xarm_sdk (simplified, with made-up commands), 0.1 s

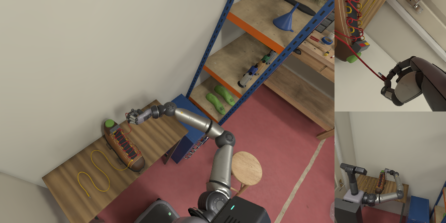R 601 -159 301, 91 37 -17, -38 93 -2, 0, tips 15 33 90, 16 45 92, 6 37 54, -8 35 49. Base. Camera 251 88 1043, 27 -46 -84, -68 -71 17
arm.set_servo_cartesian([601.3, -159.2, 300.6, -172.5, 80.1, -150.5])
arm.set_gripper_position(0)
arm.move_thumb(14.6, 32.6, 90.3)
arm.move_index(16.4, 45.3, 91.8)
arm.move_middle(5.5, 37.3, 54.3)
arm.move_ring(-8.3, 34.8, 48.6)
base.move(0.0, 0.0, 0.0)

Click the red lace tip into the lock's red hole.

arm.set_servo_cartesian([615.3, -112.3, 272.8, -234.4, 84.8, -212.5])
arm.move_thumb(15.5, 35.9, 89.1)
arm.move_index(16.8, 41.4, 89.9)
arm.move_middle(5.6, 37.3, 54.2)
arm.move_ring(-8.2, 34.3, 49.2)
base.move(0.0, -0.2, 0.0)
